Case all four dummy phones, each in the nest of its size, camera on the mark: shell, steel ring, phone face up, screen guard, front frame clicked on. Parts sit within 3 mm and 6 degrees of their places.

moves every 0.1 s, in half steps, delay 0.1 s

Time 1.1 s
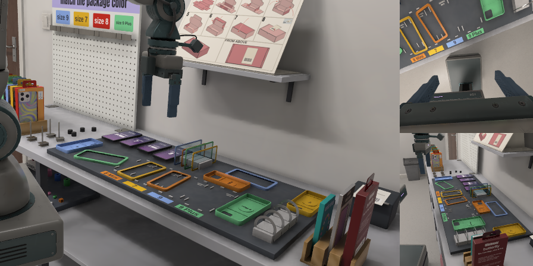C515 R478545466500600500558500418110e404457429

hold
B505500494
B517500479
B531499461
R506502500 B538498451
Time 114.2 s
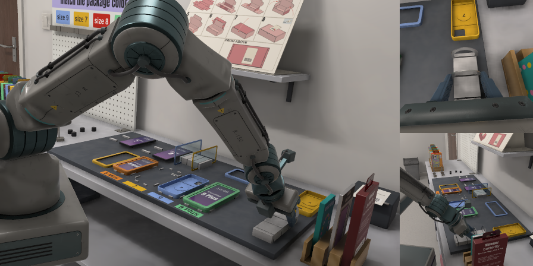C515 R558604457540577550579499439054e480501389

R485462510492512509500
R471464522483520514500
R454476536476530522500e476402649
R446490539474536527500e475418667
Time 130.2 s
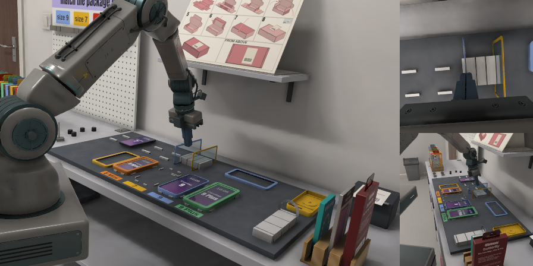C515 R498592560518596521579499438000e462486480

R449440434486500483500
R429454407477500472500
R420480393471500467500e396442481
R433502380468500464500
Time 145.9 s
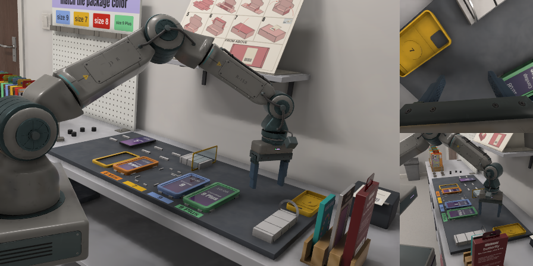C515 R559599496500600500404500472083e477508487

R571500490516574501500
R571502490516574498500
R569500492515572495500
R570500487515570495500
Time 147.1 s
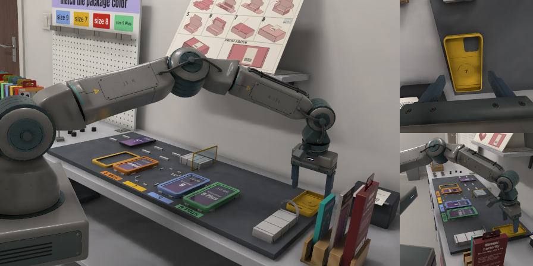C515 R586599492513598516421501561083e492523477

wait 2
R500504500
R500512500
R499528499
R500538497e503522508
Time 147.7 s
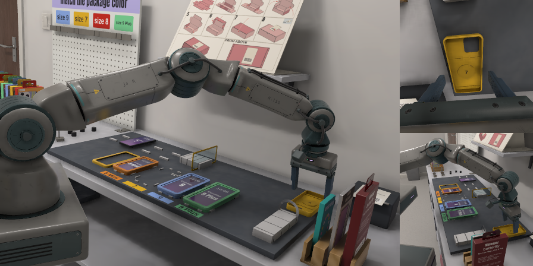C515 R586601492514598516421501561083e492524478

R499532499
R500520500
R500508500
hold
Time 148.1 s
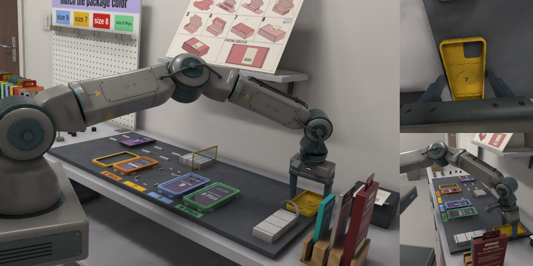C515 R585606492513598516421501561083e492527479

hold
R500500500500502500486
hold
R500500500500500500500
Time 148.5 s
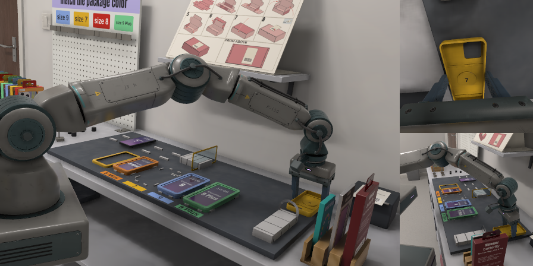C515 R586606492513598516421501562071e492527479

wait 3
R500486500
R494472500500496500500
R479464505500482500500
R459470511500466500500
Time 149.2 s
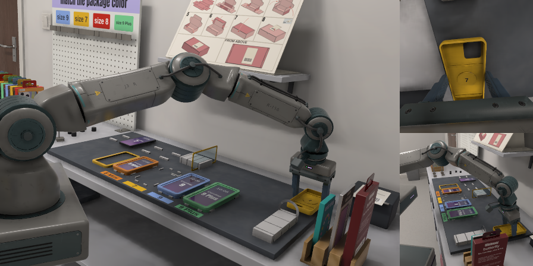C515 R585603492513598516420501560071e491523479

R437480517500448500500
R418492521500434500500
R408498523500424500500
R407500524499422501500
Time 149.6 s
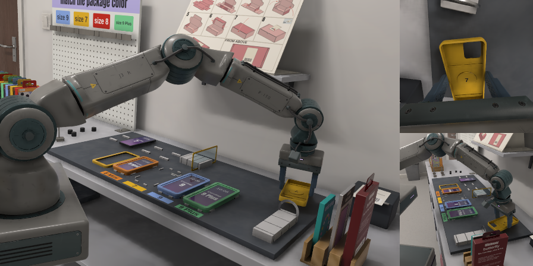C515 R572600495507598520403501526071e484511481

R407500524499422501500
R407500524499422501500
R406500523501420501500
R406498523501420501500e463462509
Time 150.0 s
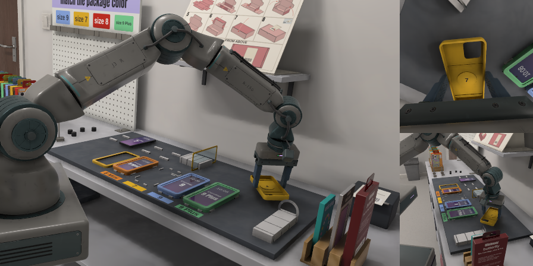C515 R553600500495598519404501472071e477501482

R407498524500422500500e461464512
R407500524499422501500
R407500524499422501500
R406500523500422500500
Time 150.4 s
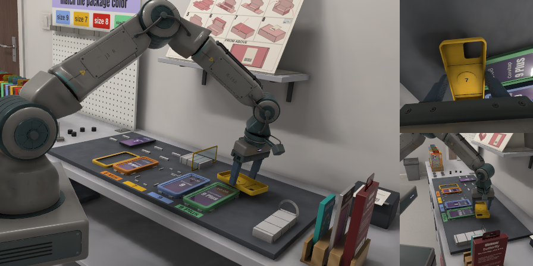C515 R534600505485598514433500426071e469494484

R407498524500422500500
R407498524500422500500
R408500523499422501500
R406500523499422501500
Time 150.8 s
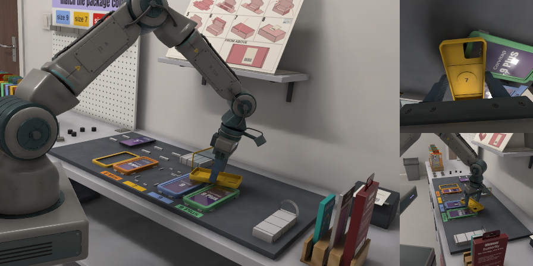C515 R516600510481598504481500402071e460487484

R407500524499422501500
R407498524500422500500
R407500524500422500500
R406500523500424500500
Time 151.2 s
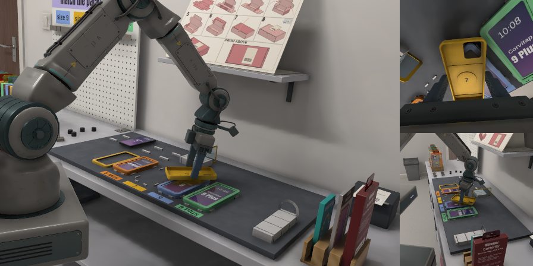C515 R494600515482598492541500409071e451482485

R413500521500428500500
R423498520499436501500e455486506
R447498515499456501500e469492506
R469500509499476501500e482496505
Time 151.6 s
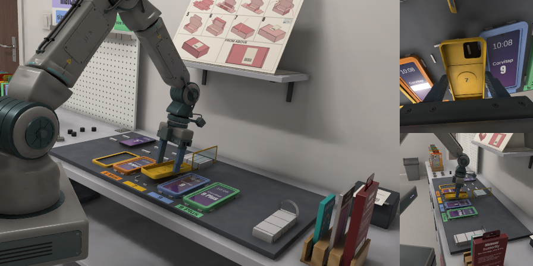C515 R480600519487598484575499433071e443479486

R490500502501490501500
hold
hold
hold
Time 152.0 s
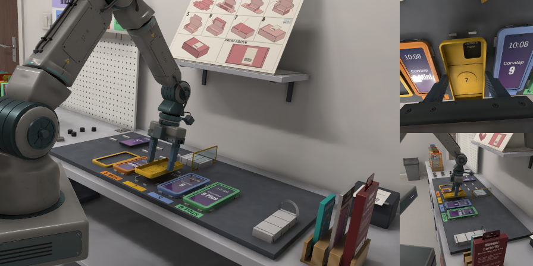C515 R478600519487598484579500439071e442479486

R500504500
R500512500
R500524500
R500530500
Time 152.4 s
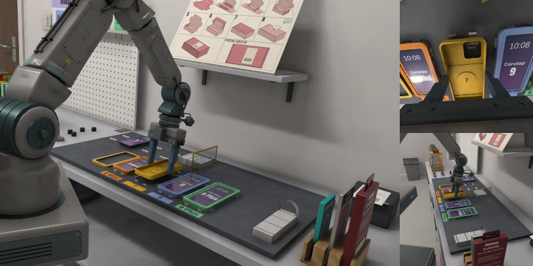C515 R478602520487598484579500439071e443480487

R500526500
R500518500
hold
R500504500500500500508
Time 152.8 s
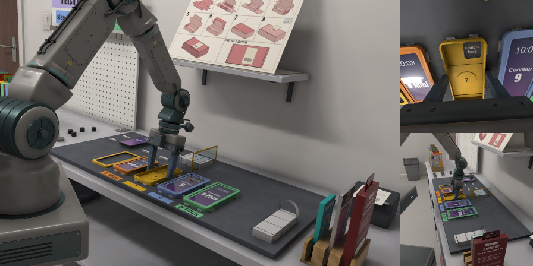C515 R478606520487598484579500439071e444482489

R500500500
hold
hold
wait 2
R501488499
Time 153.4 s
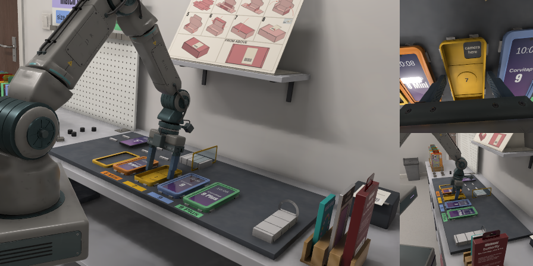C515 R478606520487598484579500439079e444482489

R506474494501500499500
R519464483506500494500
R540464467511500491500
R567474445518500487500
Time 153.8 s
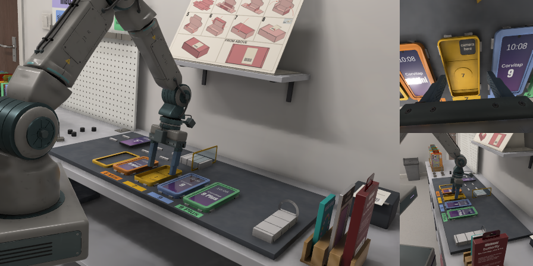C515 R481601516491599487579500439079e443478484

R588484426522500483490
R598490416525500480500
R602490415526500478500
R603490413528500477500
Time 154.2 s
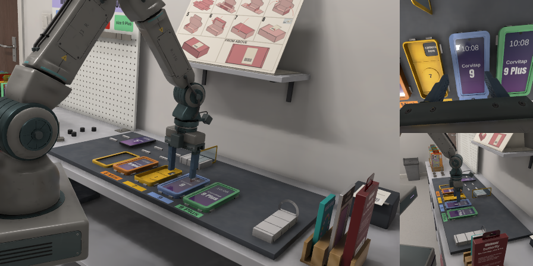C515 R500598501503600504579500439069e449472469

R603490413528500477497
R602490412528500477500e545494410
R603490413526500478500e545502413
R606490416526500478500e549510414
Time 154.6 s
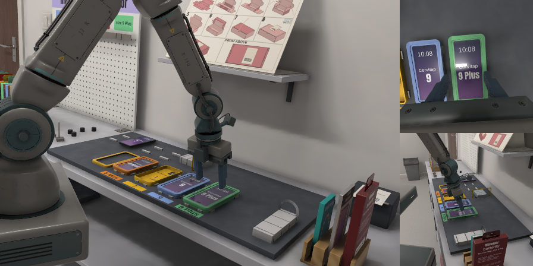C515 R520596483518596523579500439066e458471452

R612492422525500480500e556520407
R623494430526500478500e565532396
R633496440526500478500
R629496452526500478500
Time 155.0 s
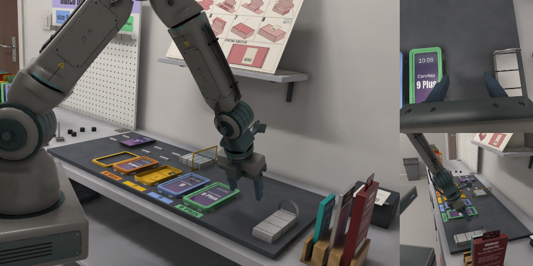C515 R544595469531586539579499438066e471477432

R614498465524500481500
R580498480518498487500
R548498491511498491500
R520498500
